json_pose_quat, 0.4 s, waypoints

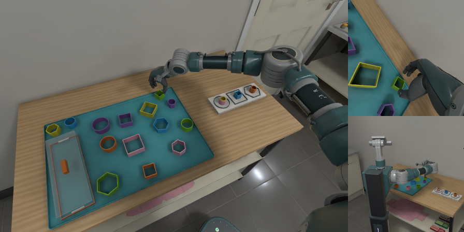R 722 -286 887, 1 -1 -100, 100 -1 1, 46, tips 15 16 125, 24 77 126, 7 77 126, -10 40 66, -21 39 59. Base. Camera 289 151 1493, 36 -47 -80, -77 -64 3
{"arm": {"position": [0.722, -0.286, 0.887], "rotation": [0.004, 0.709, 0.705, 0.000], "gripper": 0.046, "thumb": [0.015, 0.016, 0.125], "index": [0.024, 0.077, 0.126], "middle": [0.007, 0.077, 0.126], "ring": [-0.010, 0.040, 0.066], "little": [-0.021, 0.039, 0.059]}, "base": [0.000, 0.000, 0.000]}

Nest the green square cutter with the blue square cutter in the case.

{"arm": {"position": [0.721, -0.287, 0.851], "rotation": [0.003, 0.722, 0.692, 0.000], "ring": [-0.010, 0.041, 0.065], "little": [-0.022, 0.039, 0.059]}}
